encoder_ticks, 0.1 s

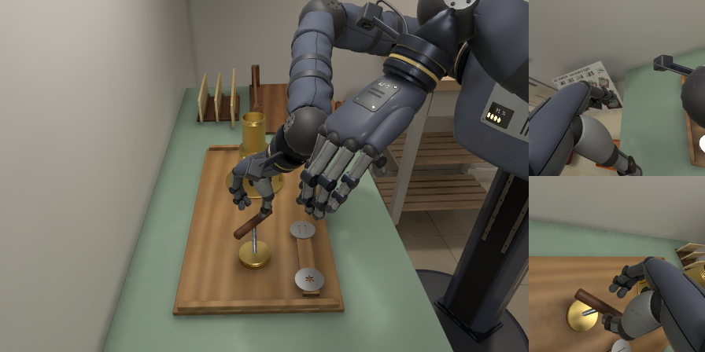R joints 107 15 -117 76 82 -95 128, 623 -161 152, 0 0 -100, 33 -94 0, 31, tips 15 24 124, 24 70 126, 7 69 125, -10 40 66, -21 39 60. L joints 100 21 -70 86 64 -97 59, 608 57 341, 0 0 -100, -100 0 0, 96, tips 15 12 123, 21 -106 124, 4 -106 125, -13 -107 122, -28 -104 102. Torso joints 647. Base. Camera 881 333 622, -41 -71 -58, -86 51 -1
3260,2224,715,2915,2980,965,3500,31,15,24,124,24,70,126,7,69,125,-10,40,66,-21,39,60,3184,2287,1251,3022,2776,948,2714,96,15,12,123,21,-106,124,4,-106,125,-13,-107,122,-28,-104,102,647,0,0,2048

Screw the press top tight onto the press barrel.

3259,2227,714,2919,2977,967,3503,31,15,24,124,24,70,126,7,69,125,-10,40,66,-21,39,60,3184,2287,1251,3022,2776,948,2714,96,15,12,123,21,-106,124,4,-106,125,-13,-107,122,-28,-104,102,647,0,0,2048
